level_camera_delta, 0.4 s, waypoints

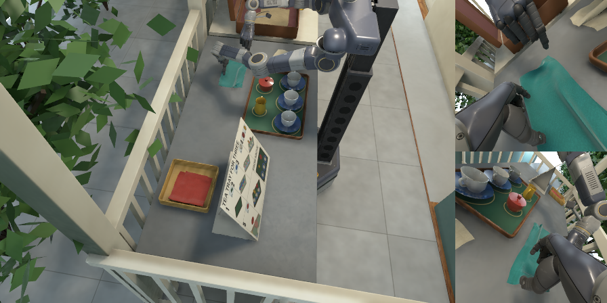R 126 1181 1570, 0 100 0, -21 0 -98, 33, tips 15 14 124, 15 80 125, 6 43 74, -9 40 66, -22 39 60. L -12 1247 1477, -1 100 -1, -19 -1 -98, 56, tips 15 2 124, 15 -96 125, 7 -43 74, -10 -40 66, -22 -39 59. Base. Camera 1270, 0 82 57, 100 0 0

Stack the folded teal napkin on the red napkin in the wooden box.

R500500500t500500500i500500500m500500500r500500500l500500500 L500509500500500500499t500500500i500500500m500500500r500500500l501500499 B500500500
